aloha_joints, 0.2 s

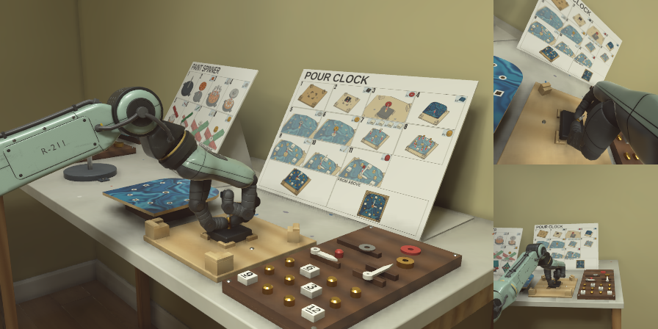R joints -11 3 105 -6 -63 11, 619 108 847, 14 4 -99, 99 2 14, 0, tips 22 43 128, 25 65 130, 8 54 76, -14 52 67. Torso joints 677. Camera 396 -686 1164, 29 93 -24, 95 -30 0
[-0.197, 0.049, 1.835, -0.109, -1.106, 0.196, 0.00, 0.022, 0.043, 0.128, 0.025, 0.065, 0.130, 0.008, 0.054, 0.076, -0.014, 0.052, 0.067, 0.677]

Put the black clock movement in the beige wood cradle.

[-0.196, 0.048, 1.831, -0.109, -1.100, 0.197, 0.00, 0.023, 0.048, 0.126, 0.026, 0.061, 0.128, 0.008, 0.053, 0.076, -0.014, 0.052, 0.067, 0.677]
